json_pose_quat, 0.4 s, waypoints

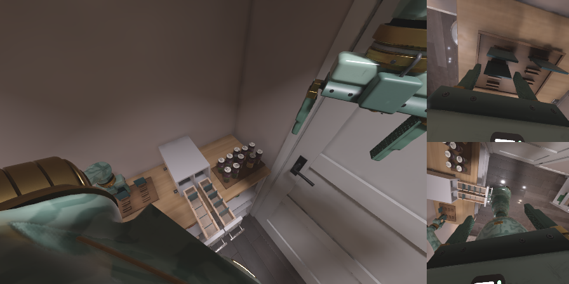R 346 -42 1492, 0 0 -100, 0 -100 0, 110. L 119 648 930, 0 0 -100, 90 -44 0, 71. Base. Head 32 45. Camera 83 43 1660, 61 37 -70, 52 -85 0
{"right": {"position": [0.346, -0.042, 1.492], "rotation": [0.000, 1.000, 0.001, -0.001], "gripper": 0.110}, "left": {"position": [0.119, 0.648, 0.930], "rotation": [0.002, -0.848, -0.530, 0.001], "gripper": 0.071}, "base": [0.000, 0.000, 0.000], "head": [0.550, 0.778]}

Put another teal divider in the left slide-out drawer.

{"right": {"rotation": [0.000, 1.000, 0.000, -0.001]}, "left": {"position": [0.119, 0.647, 0.929], "gripper": 0.047}, "base": [0.000, 0.000, -0.001]}
